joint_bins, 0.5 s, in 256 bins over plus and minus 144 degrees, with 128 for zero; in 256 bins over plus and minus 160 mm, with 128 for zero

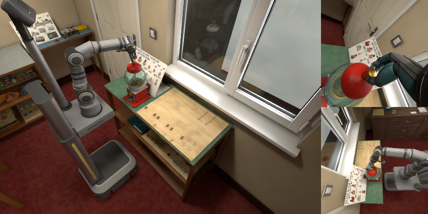R joints 19 -2 5 99 31 63 -60, 459 -2 1183, -2 -1 -100, 79 61 -2, 21, tips 13 23 104, 20 57 105, 5 56 105. Torso joints 588. Base. Camera -182 -959 1920, 47 49 -74, 73 -69 0

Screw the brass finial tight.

143 125 156 129 88 129 209 20 128 129 127 128 126 127 128 127 128 128 128 128 128
